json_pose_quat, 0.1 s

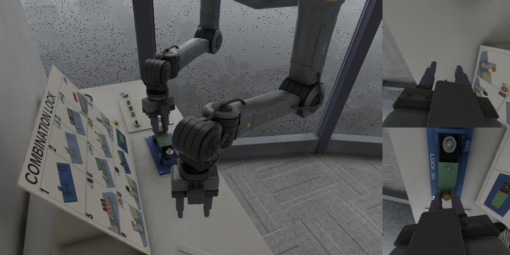R 321 3 59, 0 1 -100, 97 23 0, 26. L 347 365 90, 0 0 -100, 95 -32 0, 49. Base. Camera 494 698 595, -31 -74 -60, -93 37 2
{"right": {"position": [0.321, 0.003, 0.059], "rotation": [0.003, -0.622, -0.783, -0.002], "gripper": 0.026}, "left": {"position": [0.347, 0.365, 0.090], "rotation": [0.000, 0.811, 0.585, 0.001], "gripper": 0.049}, "base": [0.000, 0.000, 0.000]}

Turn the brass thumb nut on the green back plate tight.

{"right": {"position": [0.320, 0.002, 0.059], "rotation": [0.000, -0.429, -0.903, -0.003], "gripper": 0.025}}
